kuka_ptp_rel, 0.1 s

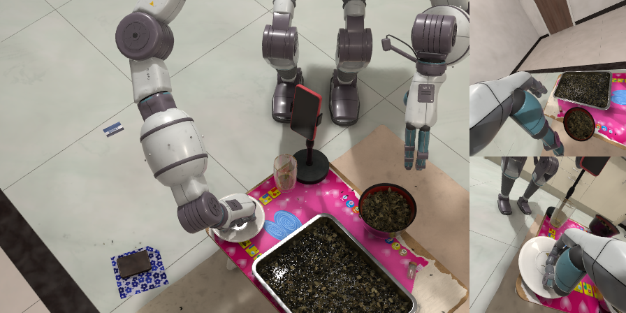R joints 88 29 -78 56 99 -77 -109, 700 -190 316, -5 -8 -100, -62 78 -4, 0, tips 24 49 133, 28 66 135, 9 54 92. L joints 46 19 -4 132 15 -100 16, 635 234 659, 0 0 -100, -100 0 0, 119, tips 21 14 152, 30 -130 154, 6 -130 154. Torso joints 226. Camera 1689 31 2084, -56 -11 -82, -11 99 -6

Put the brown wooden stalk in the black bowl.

R: SET_middle({middle_x 0.0, middle_y 0.4, middle_z -1.0})
